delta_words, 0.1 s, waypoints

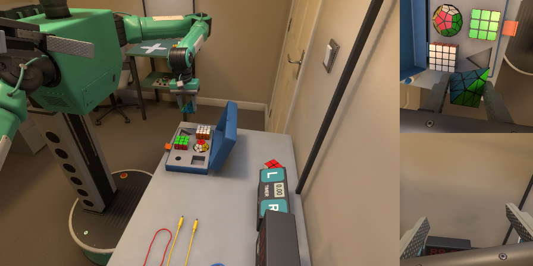R -183 78 273, 95 7 -29, -25 -36 -90, 110. L -55 484 796, 9 100 -2, -97 9 22, 47. Base. Camera 660, -1 61 79, 100 1 0

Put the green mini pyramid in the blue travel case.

R right 1 tipaway 0 L left 16 down 69 away 1 ccw 4 tipleft 1 close 4 B500500500
